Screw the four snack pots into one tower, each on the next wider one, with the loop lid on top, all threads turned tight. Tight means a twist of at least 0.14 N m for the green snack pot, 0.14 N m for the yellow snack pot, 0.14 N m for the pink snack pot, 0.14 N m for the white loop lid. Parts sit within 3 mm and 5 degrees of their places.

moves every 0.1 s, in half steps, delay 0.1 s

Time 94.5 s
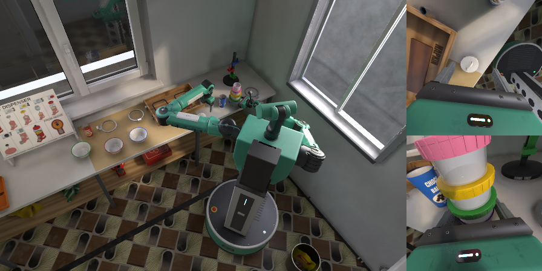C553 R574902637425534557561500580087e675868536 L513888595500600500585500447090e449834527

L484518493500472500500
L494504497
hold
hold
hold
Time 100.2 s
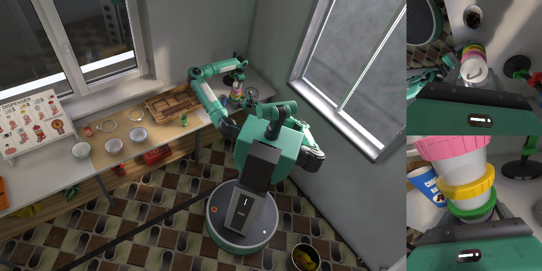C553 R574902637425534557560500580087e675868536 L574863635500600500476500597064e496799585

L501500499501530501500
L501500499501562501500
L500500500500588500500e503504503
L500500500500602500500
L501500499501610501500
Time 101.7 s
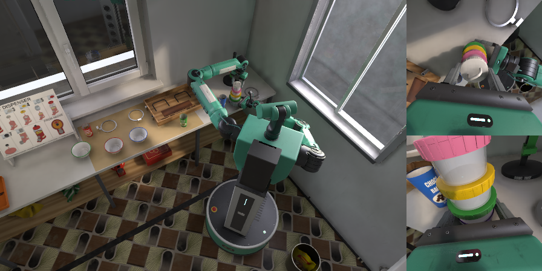C553 R574902637425534557561501580087e675868536 L575863636500600500571500430064e495805586

L500502497500614503500
L500502497500612503500e503506503
L501502496500612503500
L501502496501612501500
L501502496500612500500e503506503
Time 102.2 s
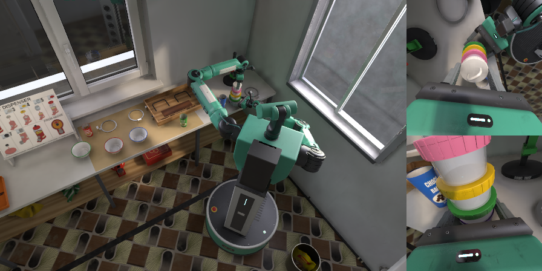C553 R574902637425534557561501580087e675868536 L575863635500600500478500403064e495806587

L500502497499612501500
L500502497500612503500
L498502496501614501500
L498502496500614500500e501504501
L498502496499612501500
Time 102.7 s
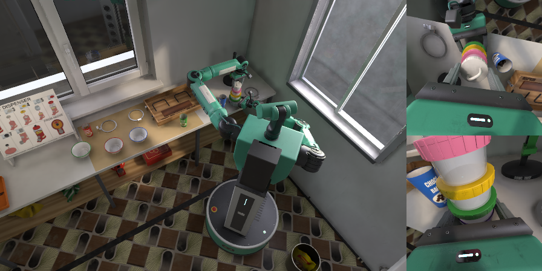C553 R574902637425534557561501580087e675868536 L574863635500600500405500468064e495808587

L500502497500612503500
L500502497500612503500
L500502497500610503500e503504503
L499502499500596503500
L499502499500578503500
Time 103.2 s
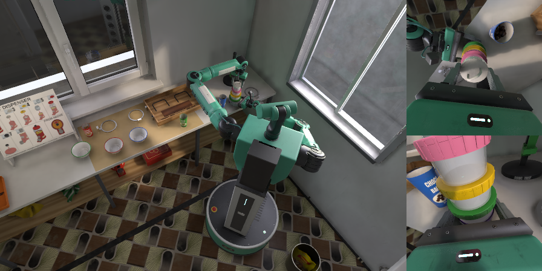C553 R574902637425534557561501580087e675868536 L574864635501600500420500560064e494809587

L499502499500546503500
L500502497500516503512
hold
L500500497
hold
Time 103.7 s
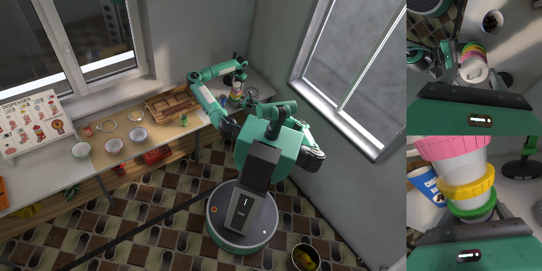C553 R574902637425534557560501580087e675868536 L574864635500600500433500574076e494810587

hold
hold
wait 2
L501496499500474500500
L501496499500444500500
L503496497501420499500e504494501
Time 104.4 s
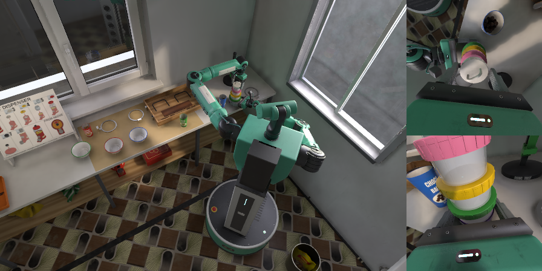C553 R574902637425534557560501580087e675868536 L574864635499600500424500566076e495809587

L503496497501406499500
L501496499501400499500
L501496499500398500500e506494503
L501498499500396500500
L501496499501396499500
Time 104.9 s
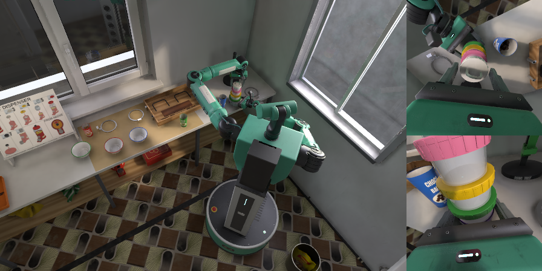C553 R574902637425534557560501580087e675868536 L574863635499600500401499486076e495808587

L500498497501398499500e504496501
L500498497501398499500
L503498497501398499500
L501498499501400499500
L500498497500412500500e504492501
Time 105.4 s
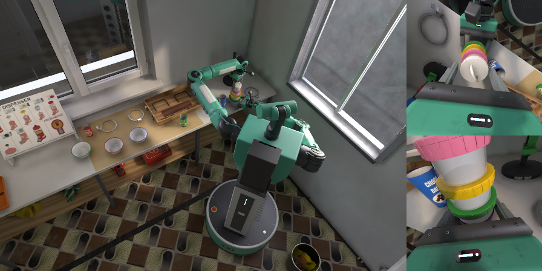C553 R574902637425534557560501580087e675868536 L574864635500600500452500412076e495807587

L500496497500428500500
L503496497501458499500
L500498497500484500482
L500498497500498500500
hold
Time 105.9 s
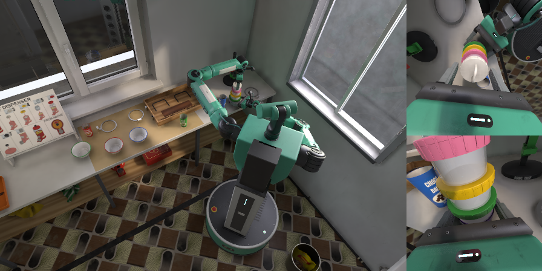C553 R574902637425534557560501580087e675868536 L574863635500600500493500400064e495806587

hold
L500498497500506500500
L500498497500528500492
L500498497500554500500
L503498497500578500500
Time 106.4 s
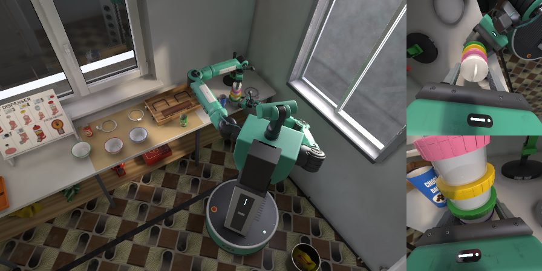C553 R574902637425534557561501580087e675868536 L574863635500600500480500402064e495806587

L503498497499594501500e507502504
L501498499500602503500
L500498497500602500500
L500498497500602500500
L500498497500602503500e507500504
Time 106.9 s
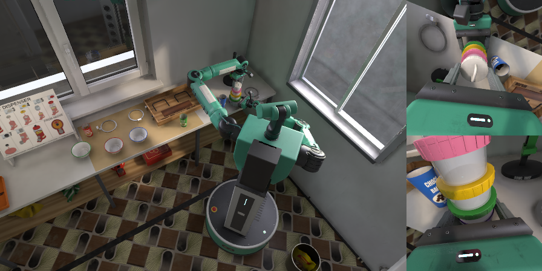C553 R574902637425534557561501580087e675868536 L574864635500600500413500451064e495808587

L501498496500604503500
L500498497500604503500
L500498497500602503500
L500498497500600503500
L500498497500590503500e507500504
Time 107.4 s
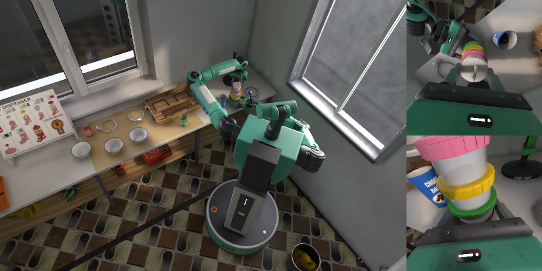C553 R574902637425534557561501579087e675868536 L574864635501600500408500540064e495809587

L500498497500572503500
L500498497500544503500
L501498499
L503498497500506500504
hold
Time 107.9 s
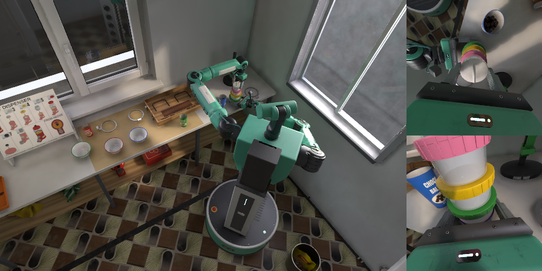C553 R574902638426534558562501579087e675867537 L574864635500600500432500573063e495809587

hold
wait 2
R500498494501496499523 L500498497500504500523
hold
L500498497
hold
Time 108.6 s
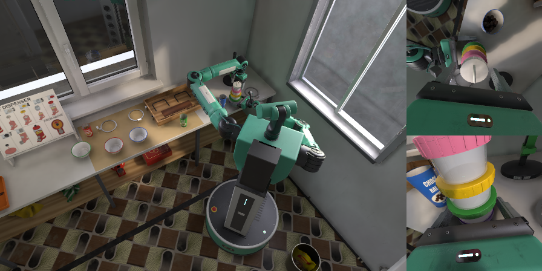C553 R574903637425534557561500580110e675868536 L574864635500600500433500574086e495809587

R510492487 L501484496
R529488472 L501462499
R551482458 L503438497
R567476445 L503420497
R567476445e587476478 L501420496
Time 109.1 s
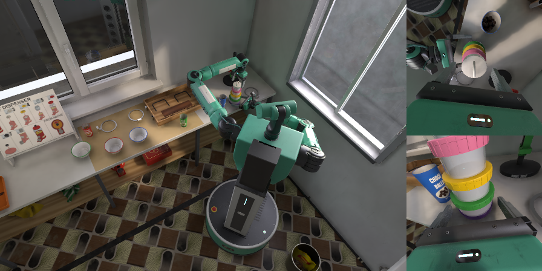C553 R581900632425534557561500580110e690861535 L574855635500600500433500575086e496806587

R553480453e564504470 L500434497
R529488467 L500460497
L499482499
hold
R498496496
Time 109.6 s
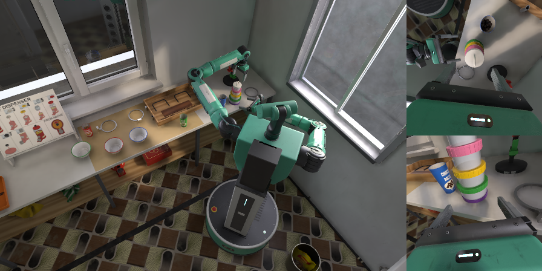C553 R591897624425534557560500580110e699862531 L574844635500600500433500575086e496803587

hold
hold
hold
hold
hold
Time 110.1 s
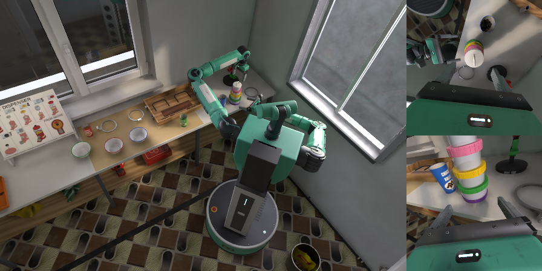C553 R591897624425534557560500580110e699861531 L574844635500600500433500575086e496803587

hold
hold
hold
hold
hold
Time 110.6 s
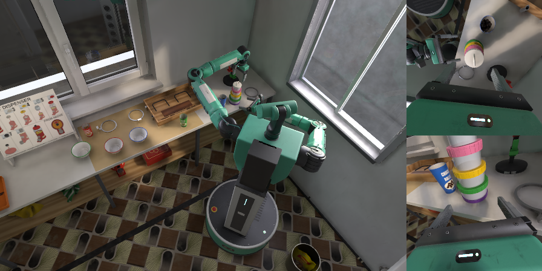C553 R591897624425534557560500580110e699861531 L574844635500600500433500575086e496803587

done
